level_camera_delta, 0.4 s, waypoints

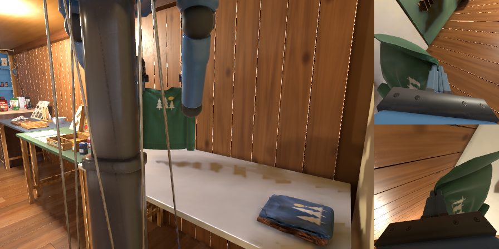R -8 4 1359, -5 61 79, 1 79 -61, 3. L -284 4 1358, -6 61 79, -2 -79 61, 3. Base. Camera 482, 0 17 98, 100 0 0

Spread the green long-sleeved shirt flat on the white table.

R453500551505488500498 L460500514504488501498 B500500500
